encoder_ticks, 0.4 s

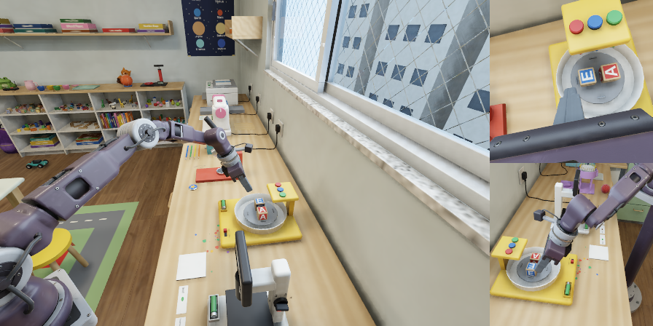R joints -19 74 -22 48 1 43 58, 747 6 118, 34 -27 -90, -67 -74 -4, 0. Camera 182 -406 650, 68 52 -51, 60 -80 0
1827,2893,1799,2594,2057,2538,2713,0

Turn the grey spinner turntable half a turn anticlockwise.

1829,2934,1790,2522,2046,2558,2760,0
